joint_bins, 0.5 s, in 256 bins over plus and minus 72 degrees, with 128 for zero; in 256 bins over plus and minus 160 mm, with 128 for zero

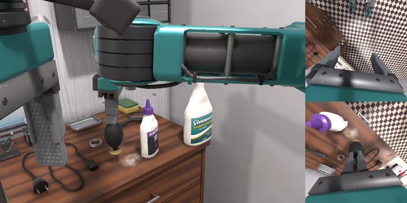R joints 94 -11 95 85 91 85 102, 471 -463 142, 9 1 -100, -6 100 0, 12. L joints 112 14 -89 89 112 -96 77, 410 -3 292, 0 0 -100, 0 100 0, 94. Torso joints 159. Camera 282 150 426, 12 -93 -36, -99 -11 -4

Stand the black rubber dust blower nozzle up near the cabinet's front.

126 123 131 139 131 126 112 22 128 128 128 128 128 128 128 255 128
